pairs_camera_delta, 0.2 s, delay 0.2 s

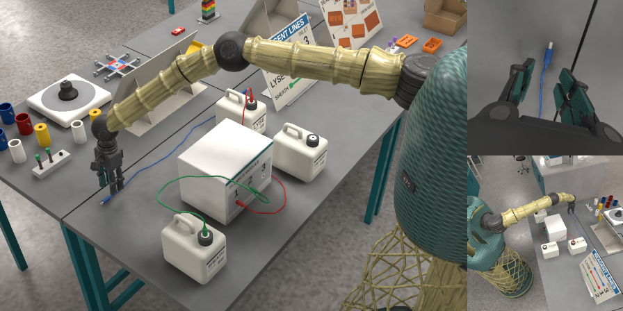R -416 95 1885, -5 79 61, -75 -44 50, 45. Base. Camera 1396, 0 -74 -67

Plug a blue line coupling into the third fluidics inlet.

position x=-2 y=+13 z=+8 rotation rx=+0.2 ry=-0.4 rz=+0.6 | base forward=+0 left=+0 turn_left=+0.0
